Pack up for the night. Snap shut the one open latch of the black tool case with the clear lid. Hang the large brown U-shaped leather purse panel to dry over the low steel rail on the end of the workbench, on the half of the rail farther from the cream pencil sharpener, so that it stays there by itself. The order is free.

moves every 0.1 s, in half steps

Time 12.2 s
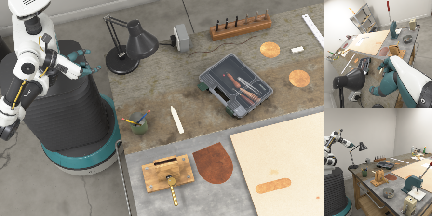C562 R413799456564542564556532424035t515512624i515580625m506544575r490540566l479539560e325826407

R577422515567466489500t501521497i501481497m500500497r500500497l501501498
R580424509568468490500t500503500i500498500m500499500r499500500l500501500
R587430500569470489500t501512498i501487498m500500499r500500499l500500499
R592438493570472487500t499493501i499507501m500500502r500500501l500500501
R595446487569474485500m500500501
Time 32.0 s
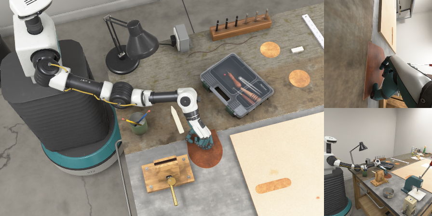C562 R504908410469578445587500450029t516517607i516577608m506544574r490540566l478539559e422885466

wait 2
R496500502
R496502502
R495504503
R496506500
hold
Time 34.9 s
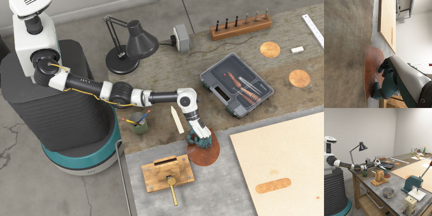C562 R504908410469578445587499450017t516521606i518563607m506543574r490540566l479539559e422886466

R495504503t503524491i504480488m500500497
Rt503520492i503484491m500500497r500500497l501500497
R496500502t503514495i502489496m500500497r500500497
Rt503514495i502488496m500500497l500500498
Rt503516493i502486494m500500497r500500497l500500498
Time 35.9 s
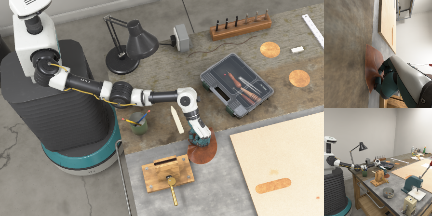C562 R504908411469578445587500451000t516536605i520550606m506544564r490541557l479540552e422885466

R495482498t504522486i504481486m500501499
R493466499t505523484i505480484r500501499l500501499
R494448501r500501499
R495440498502500499500
R493434492503498496500r500501499
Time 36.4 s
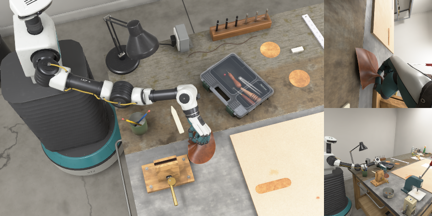C562 R504901410469578446587500451000t516536606i520549606m506545563r490542556l478542551e423882466

R491426484507498492500
R489416476511496487500
R486410471515496485500
R486408471514496483500
R486410471514496483500
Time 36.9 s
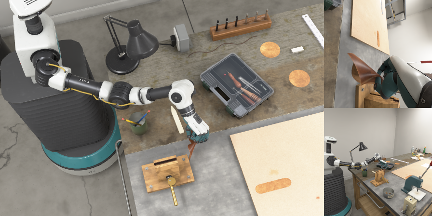C562 R502879404480586453588495453000t516536606i520549606m506545563r490543556l478542551e424874460

R487414473514496483500
R488430477513496486500
R490448485509496491500
R494470494504498495500
hold
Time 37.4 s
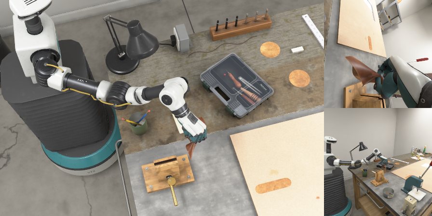C562 R501864399490592461589490455000t516536606i520549606m506545563r490543556l478542551e424865455

R496496502
hold
hold
hold
hold
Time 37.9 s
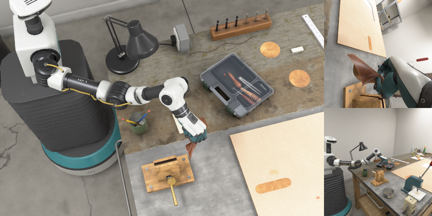C562 R501864399490592461589490455000t516536606i520549606m506545563r490543556l478542551e424865455

hold
R496492502
R496482502499500498500e497484499
R495470503e495468498
R494458501e491452500
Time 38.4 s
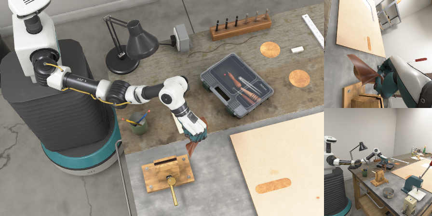C562 R501861399491591461589490455000t516536606i520549606m506545563r490543556l478542551e424862455

R494452501502500499500i505480484e492440502
R496446502t504523485e493432504
R497448504e493436504
R497456504i505479483e492444502
R496460502e492448502
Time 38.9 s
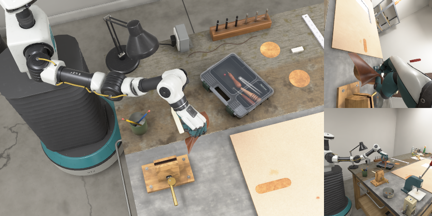C562 R501849398491592461589490455000t516536606i520549607m506545563r490543556l478542551e422847456

R496464502e492452502
R496462502i505479482e491452500
R496458502t505524485e492446502
R495458503e494448501
R496464505e494454501
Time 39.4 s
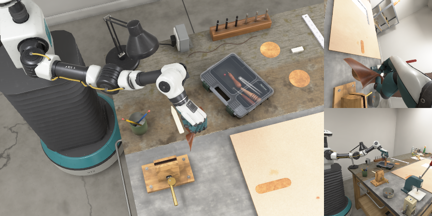C562 R501840398491592461589490455000t516537606i520550608m506545563r490543556l478542551e420834457

R497468504e493456499
R496460502e493448499
R496460502e493448499
R496462502e493450499
R496458502e493446499
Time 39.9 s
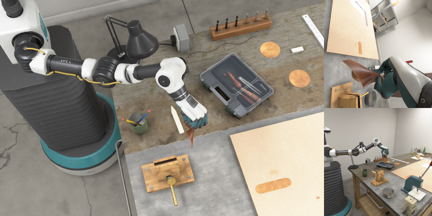C562 R501831398491592461589490455000t515537606i520550608m506545563r490543556l478542551e419822457

R495456503e494442501
R496460505e496448500
R497464504e493450499
R496458502e495446498
R495454503e495444498
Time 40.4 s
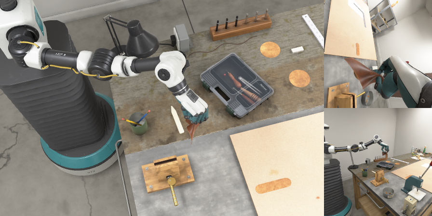C562 R501820398491592461589490455000t515537606i519550608m506545563r490543556l478542551e417809458

R495456503498500501500e496446500
R495458503i505478481e497448499
R496460502e496452497
R496470502e498462496
R495480503
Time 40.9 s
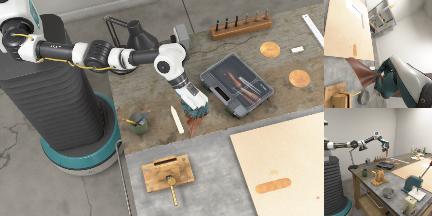C562 R501811398491591461589490455000t515537606i520550608m506545563r490543556l478542551e417798458

R495490503
hold
hold
hold
hold
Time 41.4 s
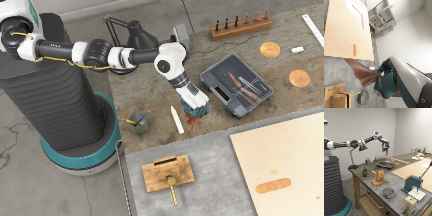C562 R501810398490591461589490455000t515537606i520550608m506545563r490543556l478542551e417797458

hold
R484498488498506496500
R474506469496514493500
R461522441495522491500
R453532423494528489500
R442538415489530488500
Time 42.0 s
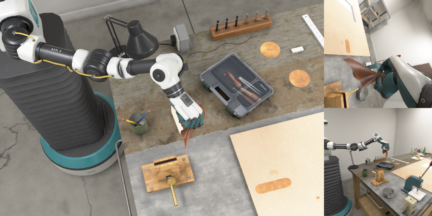C562 R495815387490591459581483443000t515537606i520550608m506545563r490543556l478542551e415807452

R438538420486530487500
R434536425483530489500
R428534427480530488500
R427534437476528490500
R424536444472526490500
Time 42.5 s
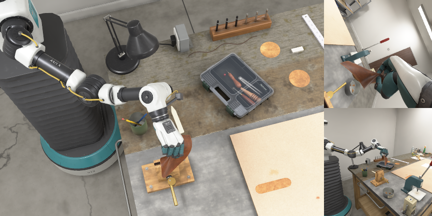C562 R479825367488584448561465429000t514537606i520549608m506545563r490543556l478542551e403828438

R425536454470522491500
R423538464467518493500
R426542477466514496500
R426550486465510499500
R427560496464504501500
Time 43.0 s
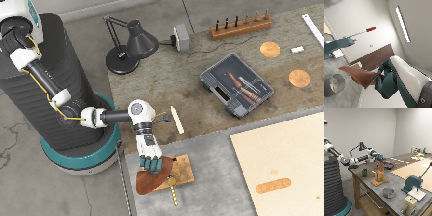C562 R462835357484569430548443433000t514537606i520549608m506545563r490543556l478542551e381843423

R428566505465500503500
R425574514467498507500
R423580517471494509500
R420580516474490510500
R418578517476488511500i506478480
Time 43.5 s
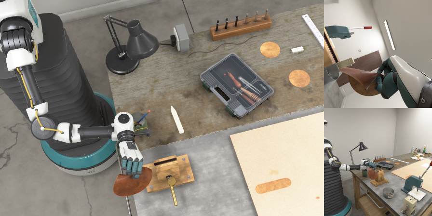C562 R443853358484545412553428454000t514537606i520549608m506545563r490543556l478542551e354846412

R414574518477486512500
R412570518480486513500
R411566521483480514500
R410562527485476515500
R419552535490472515500t507523485
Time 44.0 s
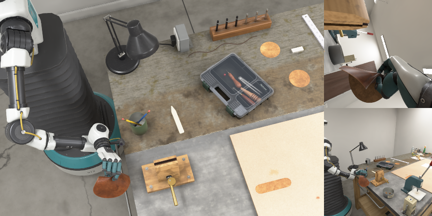C562 R419873363498525403567429480000t514538606i519549608m506545563r490543556l478542551e334839405

R434542543493468513500
R456534549498466513500
R474530553502464512500
R491528558506464511500
R501528561509464509500
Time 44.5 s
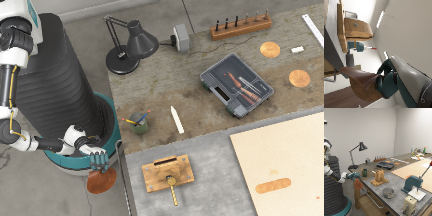C562 R409883376525524406577436504000t514538605i519549609m506545563r490543556l478542551e325829402

R513532561512466509500
R521538559515466510500
R522552549515470510500
R519562535516476512500
R511546519512486509500
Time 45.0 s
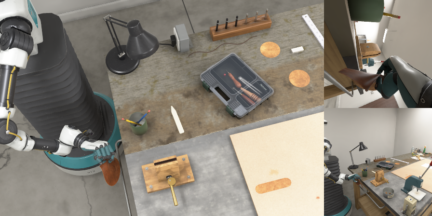C562 R413894389546536419578441517000t514538605i519549609m506545563r490543556l478542551e320834405

R505518509
R502502504501498502500
hold
hold
hold
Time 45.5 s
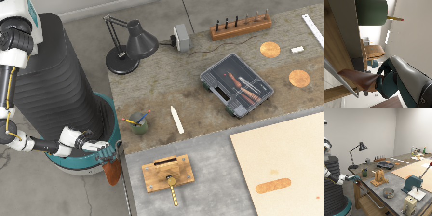C562 R414899390548541422580443519000t514538605i519549609m506545563r490543556l478542551e319835406

hold
R505496502
R508496502
hold
hold
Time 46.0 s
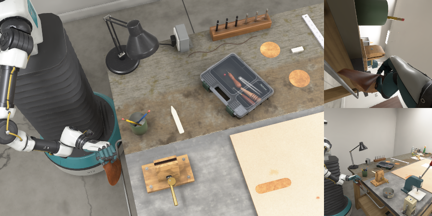C562 R415899390548541422580442519000t514538605i519549609m506545563r490543556l478542551e319836406

hold
hold
hold
R507496505
R516498509
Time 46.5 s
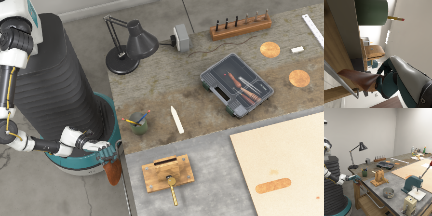C562 R415899390548541422580443519000t514538605i519549609m506545563r490543556l478542551e319836406

R526498511
R530502513
R527510512501498502500
R521520509503498501500
R512528505503498501500
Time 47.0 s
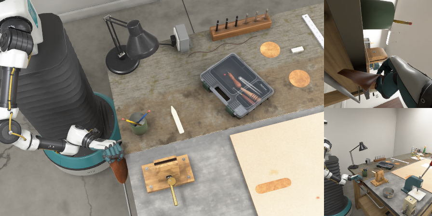C562 R421902393548542423580443519000t514538605i519549609m506545563r490543556l478542551e320843410

R505530504503498501500
R502524504503496501500
R501518502503498501500
hold
hold
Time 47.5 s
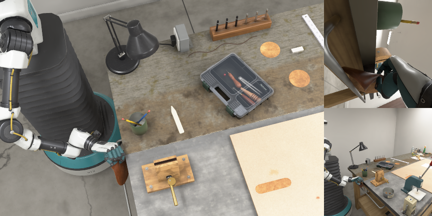C562 R422908393549543424580443519000t514538605i519549609m506545563r490543556l478542551e320848413

hold
hold
R500498504
R494498510
R488500516501498502500
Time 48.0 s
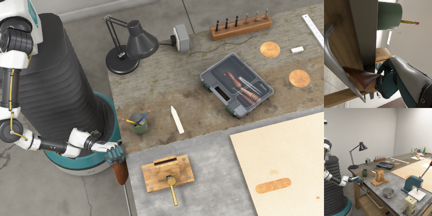C562 R421908394549543424580443519000t514538605i519549609m506545563r490543556l478542551e319849413

R478502521504496503500
R471506527505496504500
R468514520506496506500
R471520509507496508500
R480526497507494508500
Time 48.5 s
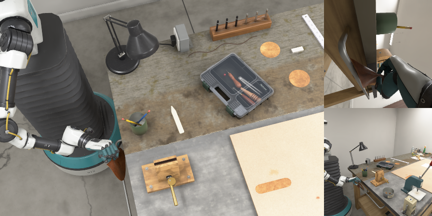C562 R415911398550548428581445519000t514538605i519549609m506545563r490543556l478542551e314846413

R492526490507494508500
R500522488506496506500
R504516491503498505500
hold
R501500502
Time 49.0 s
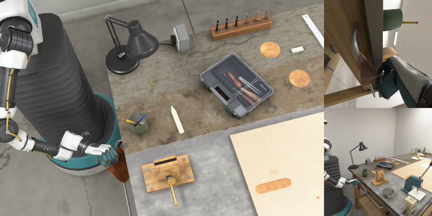C562 R413917395549554432583449520000t513538605i519549609m506545563r490543556l478542551e315846413

hold
hold
hold
hold
hold
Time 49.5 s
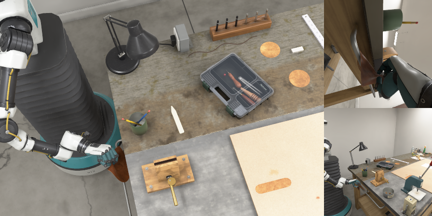C562 R413918395549554432583449520000t513538605i519549609m506545563r490543556l478542551e315846413

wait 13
Ri506478479
hold
hold
hold
hold
hold
hold
R504504500
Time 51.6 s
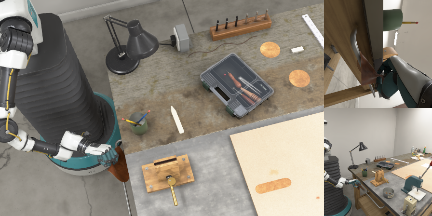C562 R413918395549554432583449520000t514538605i519549609m506545563r490543556l478542551e315846413

R506510499501498502500
R511516499
R511520496502498504500
R512518498
R511512499
